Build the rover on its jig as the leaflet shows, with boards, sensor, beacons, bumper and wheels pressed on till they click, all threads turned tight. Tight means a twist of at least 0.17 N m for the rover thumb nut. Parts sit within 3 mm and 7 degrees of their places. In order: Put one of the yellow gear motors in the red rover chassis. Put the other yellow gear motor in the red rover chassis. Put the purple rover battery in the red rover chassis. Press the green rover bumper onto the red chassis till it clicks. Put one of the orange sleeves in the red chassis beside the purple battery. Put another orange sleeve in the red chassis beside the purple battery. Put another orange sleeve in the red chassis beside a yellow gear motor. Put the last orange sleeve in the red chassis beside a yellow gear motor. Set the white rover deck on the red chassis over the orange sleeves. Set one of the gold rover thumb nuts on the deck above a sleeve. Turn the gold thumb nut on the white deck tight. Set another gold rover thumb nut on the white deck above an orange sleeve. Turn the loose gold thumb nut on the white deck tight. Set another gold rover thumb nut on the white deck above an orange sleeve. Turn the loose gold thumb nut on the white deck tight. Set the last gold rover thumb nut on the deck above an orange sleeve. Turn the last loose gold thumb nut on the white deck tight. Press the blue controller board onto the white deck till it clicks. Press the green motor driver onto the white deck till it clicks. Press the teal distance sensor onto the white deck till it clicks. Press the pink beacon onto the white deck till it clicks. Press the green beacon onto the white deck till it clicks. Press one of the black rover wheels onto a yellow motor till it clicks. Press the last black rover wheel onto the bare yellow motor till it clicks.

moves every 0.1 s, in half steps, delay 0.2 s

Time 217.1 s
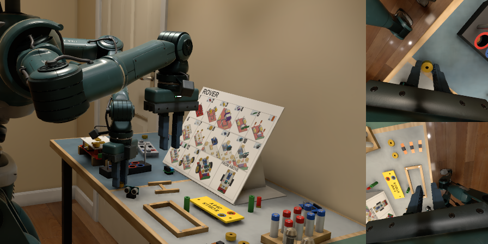C512 R497571495500600500417500444020e452534438 L461621574500600500551500586025e443528636

L500500500
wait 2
L500468500
L500432500e495452509
L499400502
L494386508502496501500
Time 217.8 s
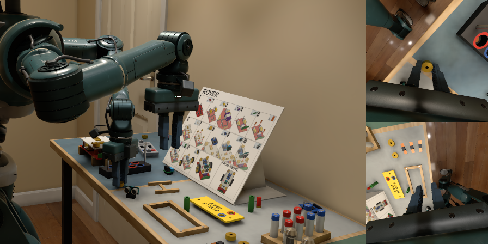C512 R497571495500600500417500444020e452534438 L461619574500600500551500586024e443527637

L485402529502474501500
L474432551500448500500
L465466572499426502500
L459488585500414503500
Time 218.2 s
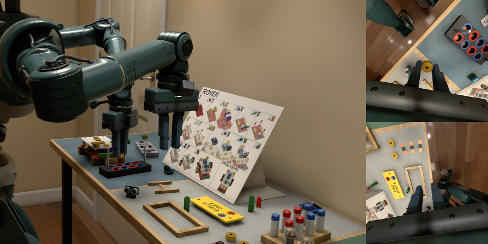C512 R497571495500600500417500444020e452534438 L460597577500600501544499590024e439513642

L456500590500410503500e441474570
L454500592500410500500
L454500592502408501500
L454502592502408501500
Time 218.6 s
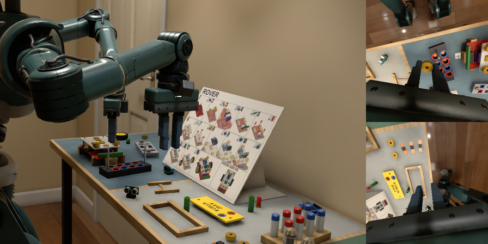C512 R497571496500600500417500444020e452534438 L452593594500600500486500599024e428506658

L454502592502408501500
L454500592502410501500
L454500592502410501500e398500554
L454500592500408500500e385524554
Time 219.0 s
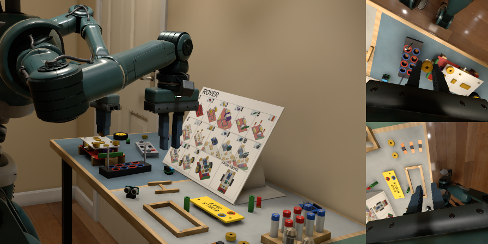C512 R497571496500600500417500444020e452534438 L442593614500600500426500568024e410504673

L456500590500408500500e372554554
L454500592500410503500e371556540
L454500592500410503500e372556522
L456502590502410501500
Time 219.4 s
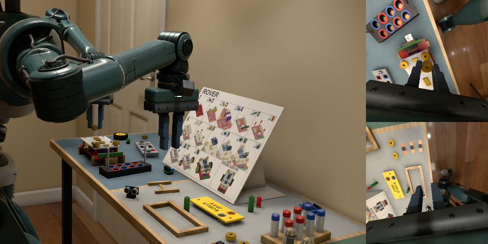C512 R497571495500600500417500444020e452534438 L432593633500600500400500506024e385510685

L458516581502416501500
L467530566500428500500
L480544543502458501500
L491548521502486501500e489522501
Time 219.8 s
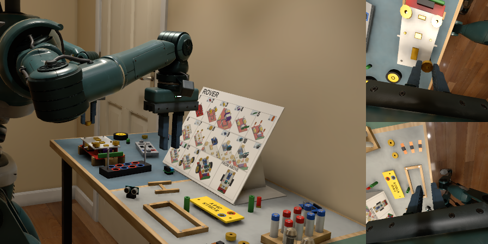C512 R497571496500600500417500444020e452534438 L421595654500600499422499438024e355522687

L498532506
hold
hold
hold
